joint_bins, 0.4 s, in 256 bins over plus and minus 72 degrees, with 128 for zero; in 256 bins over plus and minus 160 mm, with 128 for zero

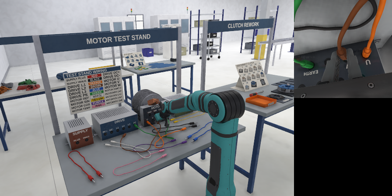R joints 10 -4 120 18 22 -24, 723 -89 55, 69 0 -72, 0 100 0, 15. Base. Camera -437 643 735, 82 -46 -33, -51 -86 -5

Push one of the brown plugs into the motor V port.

128 129 128 128 128 128 1 128 128 128
